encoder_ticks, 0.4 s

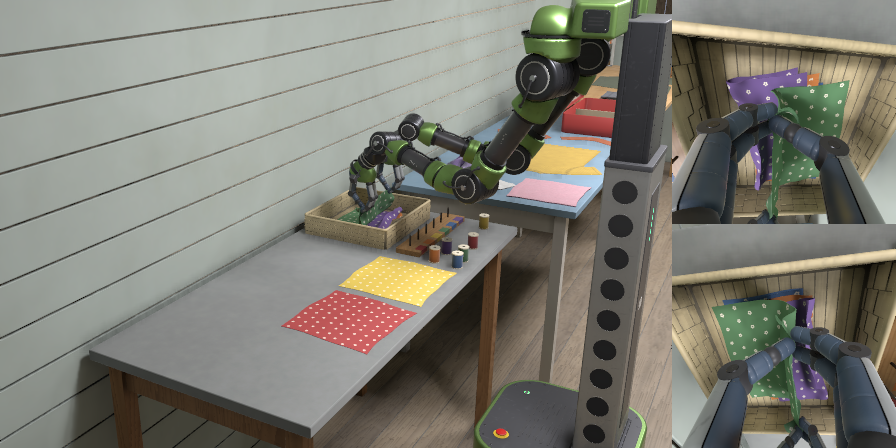R joints -12 24 84 -10 -66 -166, 682 -110 113, 6 0 -100, -100 1 -6, 0, tips 0 3 142, 12 15 145, -12 15 145. L joints -16 26 80 -11 -63 -164, 684 76 101, 6 0 -100, 100 -1 6, 0, tips 0 -7 139, 12 -15 145, -12 -17 148. Torso joints 645. Base. Camera -417 2120 897, 47 -81 -35, -86 -50 -1
1909,2327,3003,1937,1299,154,0,0,3,142,12,15,145,-12,15,145,1872,2339,2960,1919,1328,181,0,0,-7,139,12,-15,145,-12,-17,148,645,0,0,2048

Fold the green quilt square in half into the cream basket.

1918,2375,2897,1933,1391,155,0,0,11,137,12,6,142,-12,7,142,1878,2377,2872,1904,1406,196,0,0,-22,127,12,7,135,-12,-6,145,645,0,0,2048
